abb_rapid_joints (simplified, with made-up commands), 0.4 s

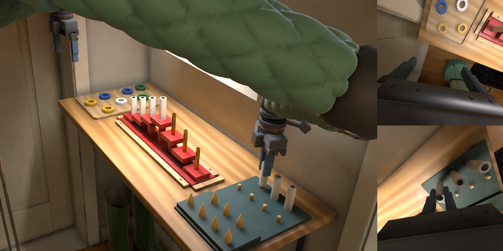R joints 56 58 -86 96 -112 67 -98, 706 -403 73, 0 0 -100, -64 -77 0, 19. L joints 17 42 -20 114 48 -110 23, 650 357 222, -1 0 -100, -17 -99 0, 110. Torso joints 923. Base. Camera -169 -800 684, 71 53 -47, 62 -78 5
T_ROB_R: MoveAbsJ [55.6,57.7,-86.0,95.7,-112.2,67.1,-98.1], v10, fine, tool0;
T_ROB_R: g_MoveTo 19.1;
T_ROB_L: MoveAbsJ [17.1,41.6,-20.2,114.1,47.7,-110.0,22.9], v10, fine, tool0;
T_ROB_L: g_MoveTo 110.0;
Set_torso [922.5];
Set_base [0.0,0.0,0.0];

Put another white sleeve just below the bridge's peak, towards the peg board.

T_ROB_R: MoveAbsJ [57.9,61.9,-85.9,102.7,-110.5,69.9,-95.8], v150, fine, tool0;
T_ROB_R: g_MoveTo 17.1;
T_ROB_L: MoveAbsJ [17.0,41.6,-20.2,114.2,47.6,-110.0,22.9], v10, fine, tool0;
Set_base [-0.1,-0.2,0.0];
